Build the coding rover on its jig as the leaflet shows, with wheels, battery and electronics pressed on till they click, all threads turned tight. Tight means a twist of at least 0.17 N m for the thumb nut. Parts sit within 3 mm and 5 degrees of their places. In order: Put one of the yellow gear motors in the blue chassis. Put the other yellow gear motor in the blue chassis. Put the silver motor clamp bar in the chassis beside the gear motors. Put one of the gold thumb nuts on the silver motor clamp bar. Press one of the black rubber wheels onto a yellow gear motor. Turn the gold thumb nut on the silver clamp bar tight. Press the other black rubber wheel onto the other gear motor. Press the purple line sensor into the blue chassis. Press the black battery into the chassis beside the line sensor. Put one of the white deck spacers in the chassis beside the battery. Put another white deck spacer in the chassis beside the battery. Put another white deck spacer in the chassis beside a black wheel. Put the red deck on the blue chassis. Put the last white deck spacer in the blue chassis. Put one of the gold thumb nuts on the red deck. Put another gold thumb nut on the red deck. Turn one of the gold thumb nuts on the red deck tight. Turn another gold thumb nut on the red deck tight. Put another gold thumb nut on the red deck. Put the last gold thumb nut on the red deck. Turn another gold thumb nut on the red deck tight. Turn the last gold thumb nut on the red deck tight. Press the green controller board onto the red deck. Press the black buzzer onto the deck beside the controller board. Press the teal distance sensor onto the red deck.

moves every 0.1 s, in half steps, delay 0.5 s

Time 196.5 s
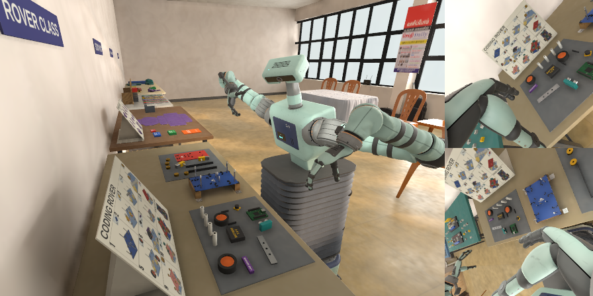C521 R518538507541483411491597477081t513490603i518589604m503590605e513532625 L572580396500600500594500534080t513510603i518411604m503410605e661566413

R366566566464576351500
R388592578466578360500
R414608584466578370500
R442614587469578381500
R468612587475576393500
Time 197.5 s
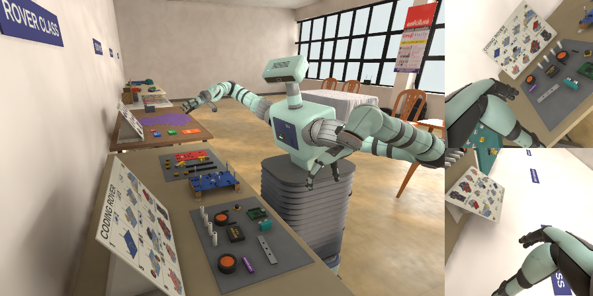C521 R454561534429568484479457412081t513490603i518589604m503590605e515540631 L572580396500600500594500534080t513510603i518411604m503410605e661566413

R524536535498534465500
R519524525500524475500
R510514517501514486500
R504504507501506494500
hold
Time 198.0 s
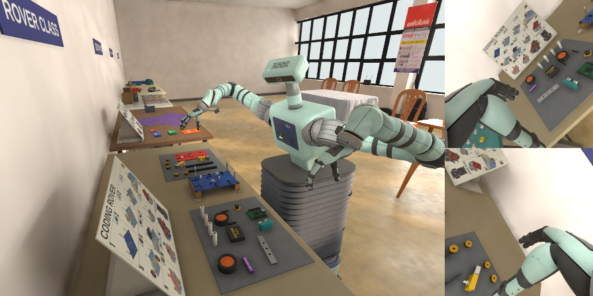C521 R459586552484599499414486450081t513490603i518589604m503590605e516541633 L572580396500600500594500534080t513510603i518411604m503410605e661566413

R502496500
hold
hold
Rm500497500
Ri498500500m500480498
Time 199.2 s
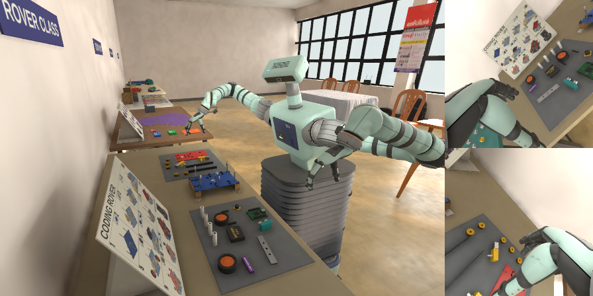C521 R463591557500600500406500465067t513490603i515589604m503549590e516541633 L572580396500600500594500534080t513510603i518411604m503410605e661566413

R488508497500490500500t500504501i500496501
R467522490500474500500t500505501i500496501
R438544477498452500500
R412566466498432500500
R411578468498434501500
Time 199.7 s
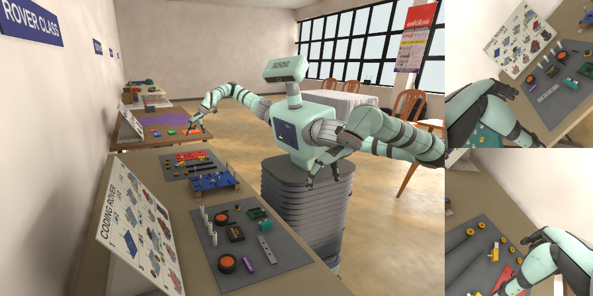C521 R463591557500600500406500465060t513490603i513588604m505536563e516541633 L572580396500600500594500534080t513510603i518411604m503410605e661566413

R430584477497448503500
R462582487497468503500
R489578495
R500558500500498502500
R502536500
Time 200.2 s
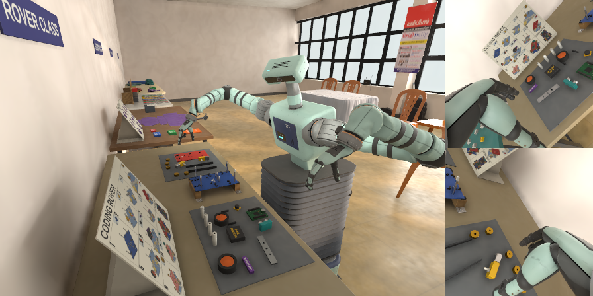C521 R445606550502600500433501426054t513495604i513585605m505536562e505549624 L572580396500600500594500534080t513510603i518411604m503410605e661566413

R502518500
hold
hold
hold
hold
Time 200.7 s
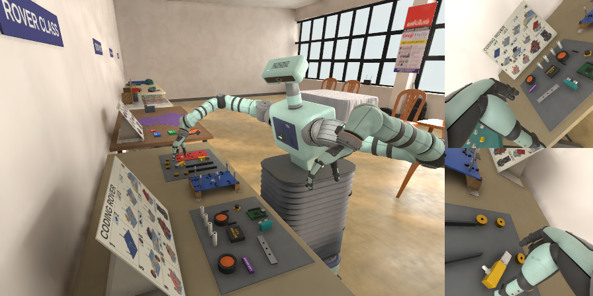C521 R440624548500600499444500417054t513495604i513585605m505536562e499559620 L572580396500600500594500534080t513510603i518411604m503410605e661566414

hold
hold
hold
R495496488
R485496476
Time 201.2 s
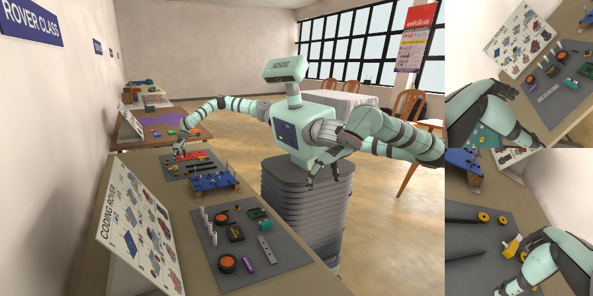C521 R440625548500600500444500417054t513495604i513585605m505536562e499559620 L572580396500600500594500534080t513510603i518411604m503410605e661566414

R475498459500502500500
R470498447e469506441
R474496455e475504449
R483496469501502502500
R493496486
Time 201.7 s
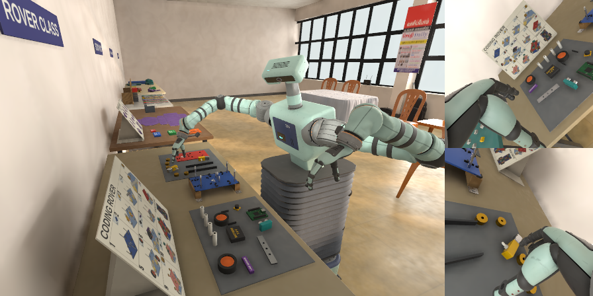C521 R438625545500600500444500417054t513495604i513585605m505536562e497560617 L572580396500600500594500534080t513510603i518411604m503410605e661566413

hold
hold
hold
R502498500 Li499500500m500506500
Li498500500m500528495
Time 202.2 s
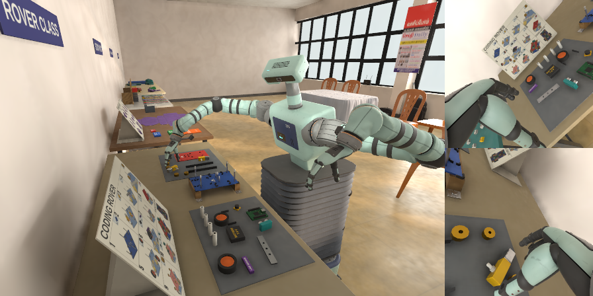C521 R432625535500600500442500418054t513495604i513585605m505536562e492561607 L572580396500600500594500534080t513510603i518411604m503410605e661566414

Li496500500m501547477
Li496500500m501544463
Lm503526466
hold
Lm500502493
Lm500501495
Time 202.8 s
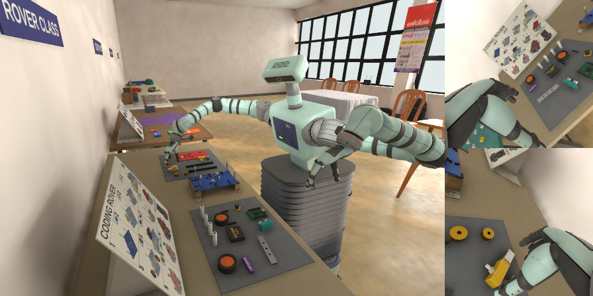C521 R432625535500600500442500418054t513495604i513585605m505536562e492561607 L572580396500600500594500534073t513510603i516411604m502437600e661566414

R502498500 L500498502t500498501i500503501m500500496
R500504500 L485508501500502500500t500492501i500508499
R500512498498498500500 L466522498500504500500t500489498i500512494
R500522498 L434542494500506500500t500488494i500512489
R500530502 L405560491500508500500i500510487
R501526502 L387572489500510502500i500510492
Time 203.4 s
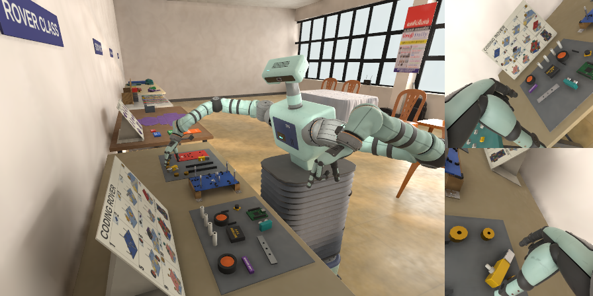C521 R432625535500600500442500418054t513495604i513585605m505536562e492561606 L572580396500600500594500534060t513511603i513412604m505463565e661566413

R502516500t500504500i500496500 L385578490500510502500t497502492i501510496
Rt500506500i500493500 L405578491498508501500i500503499
L430578493497506503500t499501487i501504499
Rt500505500i500494500 L460578496t499494492i500502500
R503496503t500506500i500494500 L485576501t500490495
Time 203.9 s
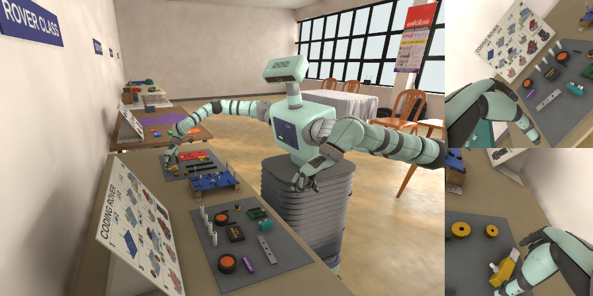C521 R432631535500600500443500418054t513495604i513585605m505536562e491565605 L554592394501600501596499529032t517491603i513430594m505463563e646561404

Rt500506500i500493500 L498574501t500497500i500503499
L502568500t501490499i502513495m500500498
Rt500513500i500487500m500500498 L502548500t501497499i500500501m500501500
R502496500t501521499i501480499m500500497 L501528502i500499501m500501500
R502484500t501523499i501478499 L501510502t500500499i499493502m500500501
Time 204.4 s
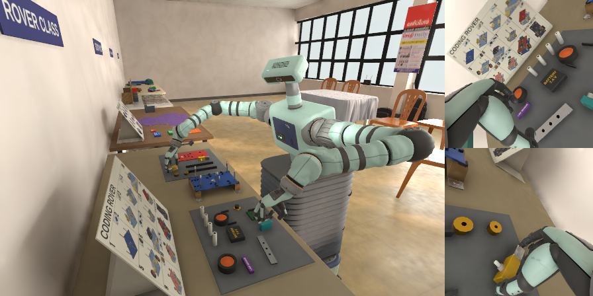C521 R431633534500600499443500418043t513501604i513577605m505536562e491566605 L534615392501600500597499523027t513490592i514438591m505463563e628551398

R504468501t501524498i501477498m500500497
R514444493500502500500
R529424480500506500500m500500497
R555414460500514500500i502477498
R581410439500520500500
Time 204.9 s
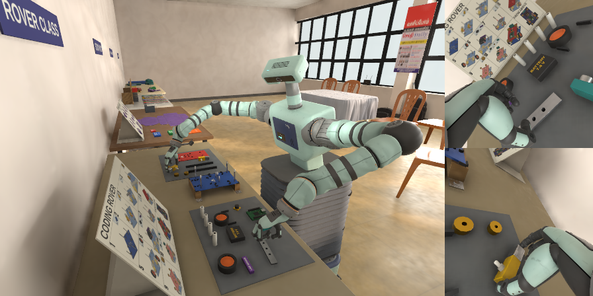C521 R431633534500600500443500418041t513503604i513575605m505536560e492565606 L534630392500600500597500523017t514483591i514441591m505464562e620547398

R599420425500524500500m501500498
R606434421500528498500e498440456
R606458419500528498500e493450436
R606480419499528498500m500500498e488462423
R606492421499528498500e492468405
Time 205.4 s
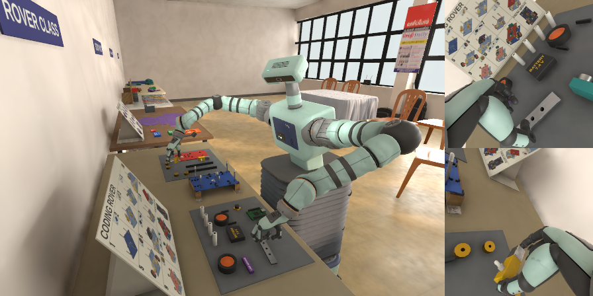C521 R440615528500600500437499422040t513503604i512575605m505536557e493551607 L534630392500600500597500523019t514482591i514439591m505463563e620547398

R606494421499528498500
R606496421498528500500
R605500423500526500500m500501499
R590506434500522498500
R572518448499518498500
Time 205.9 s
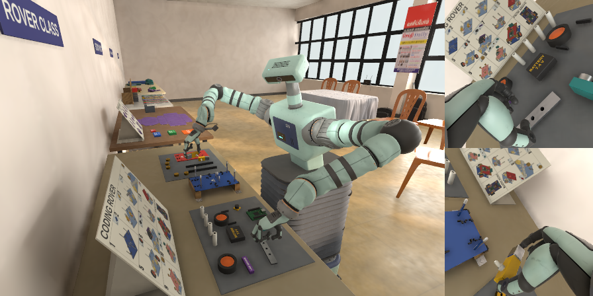C521 R469603505500600500419500441040t513503604i513575605m506537554e492538588 L534630392500600500597500523019t514482591i514439591m505463563e620547398

R544540470498512500500
R517556490498506500500
R504548499
R501532502
R503514503
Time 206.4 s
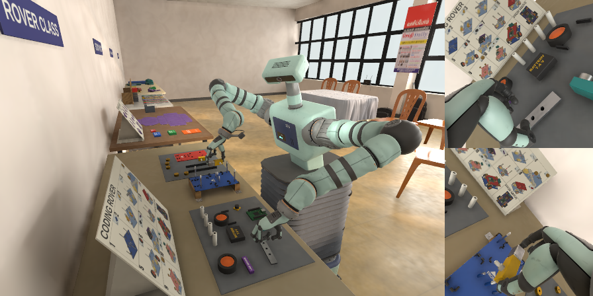C521 R496604484500600500408500462041t513503604i513575605m506537553e498531557 L534630392500600500597500523019t514482591i514439591m505463563e620547398

hold
hold
hold
hold
hold
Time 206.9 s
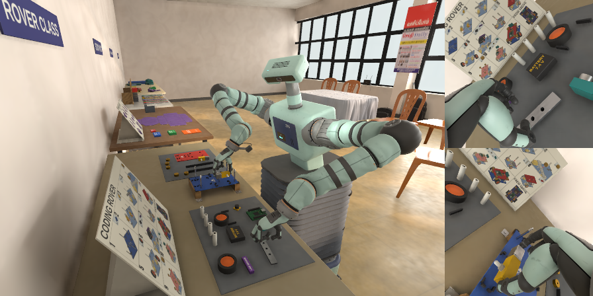C521 R500616481500600500406500466041t513503604i513575605m506538553e497537550 L534630392500600500597500523019t514482591i514439591m505463563e620547398

L503494503
R499498504 L505492505
hold
hold
R504504501501500502500
R506514499505500505500
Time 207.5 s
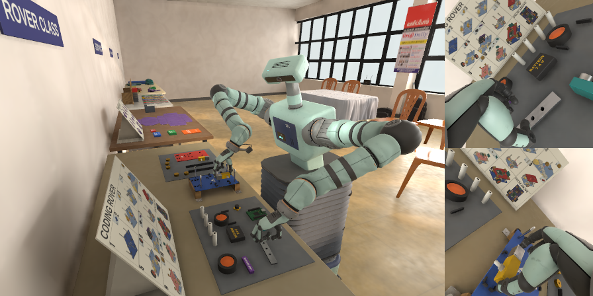C521 R500616481500600500406500465041t513503604i513575605m506538553e497537550 L534630392500600500597500523019t514482591i514439591m505463563e620547398

R506518499504500507500
R504516501504500507500
R500510502
R499506504
R497504503
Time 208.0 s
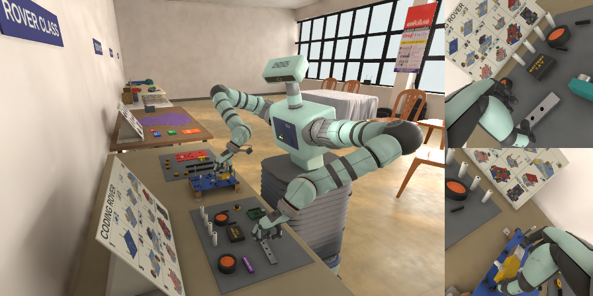C521 R500618481498600501406499465041t513503604i513575605m506538553e498538549 L534629392500600500597500523019t514482591i514439591m505463563e621547398

R497502503
R500500502
hold
R502498500
R502498500
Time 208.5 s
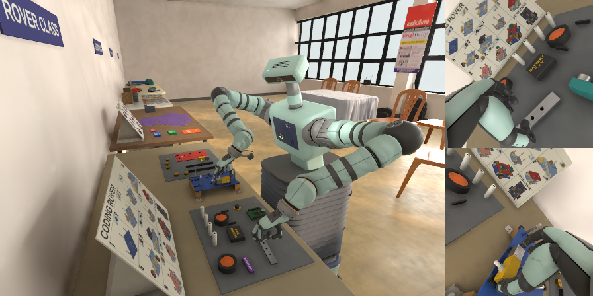C521 R500622481495600503406497465041t513503604i513575605m506538553e498540546 L534629392500600500597500523019t514482591i514439591m505463563e621547398

R504498501
R503500503
R503500505
hold
R499498504
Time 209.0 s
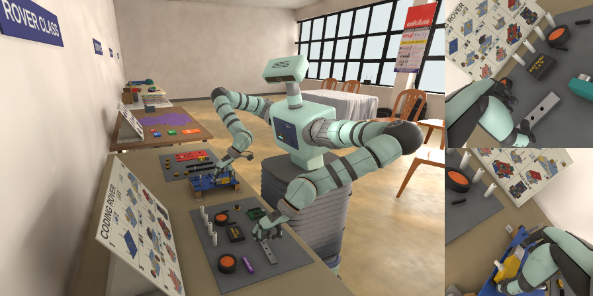C521 R500623480495600503406497465041t513503604i513575605m506538553e498540546 L534629392500600500597500523019t514482591i514439591m505463563e621547398

hold
hold
Rt500523498
R501500502
R501504502
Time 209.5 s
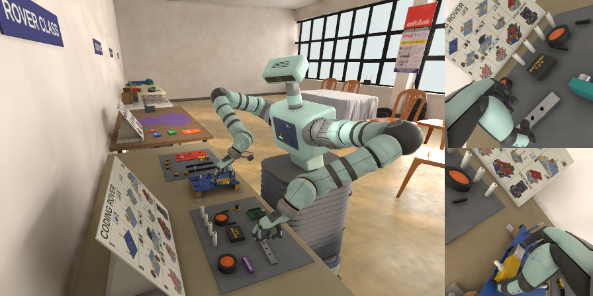C521 R500623481495600503406497465041t513503604i513575605m506538553e498541546 L534629392500600500597500523019t514482591i514439591m505463563e621547398

hold
hold
R501498502t500517499i501482499
R501496502t500506500i500494500
Rt500499500i500501500
R501494502t500499500
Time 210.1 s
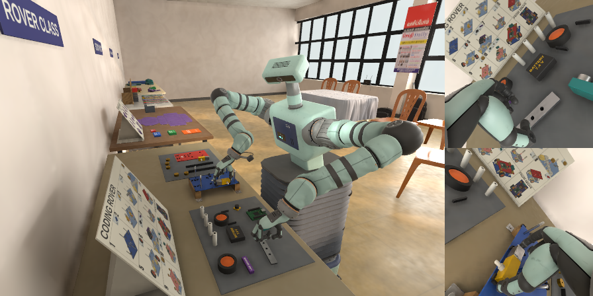C521 R500624481495600503406497465041t512503604i513575605m506538553e498541546 L534629392500600500597500523019t514482591i514439591m505463563e621547398

R501484502t500498500i500502500
R501472502t500498500i500502500
R498452508t500495500i500506500m500500501
R495434519t500495500i500506500m500499505
R485422546m500500506
R474420572m500500505
R467424595m500500505
